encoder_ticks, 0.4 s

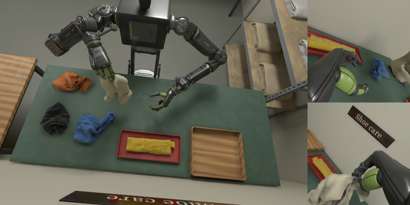R joints 84 43 -41 123 65 -84 42, 465 -102 408, 39 23 -89, 78 43 45, 0, tips 13 34 125, 23 46 124, 7 51 127, -10 43 56, -22 42 51. L joints 39 64 -60 120 41 -12 101, 463 100 157, 8 -94 -33, -100 -8 0, 57, tips 15 -11 124, 24 -83 126, 6 -83 125, -10 -40 66, -22 -39 60. Torso joints 457. Base. Camera 777 70 1005, -34 5 -94, -9 99 8
3003,2536,1581,3449,2783,1087,2525,0,13,34,125,23,46,124,7,51,127,-10,43,56,-22,42,51,2487,2771,1371,3410,2518,1916,3196,57,15,-11,124,24,-83,126,6,-83,125,-10,-40,66,-22,-39,60,457,0,0,2048

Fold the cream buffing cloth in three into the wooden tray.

3054,2489,1531,3430,2717,987,2623,0,21,77,102,16,28,114,4,30,113,-11,43,56,-22,42,51,2495,2769,1380,3418,2530,1912,3204,62,15,-8,124,23,-86,126,6,-85,125,-10,-40,66,-21,-39,60,457,0,0,2048
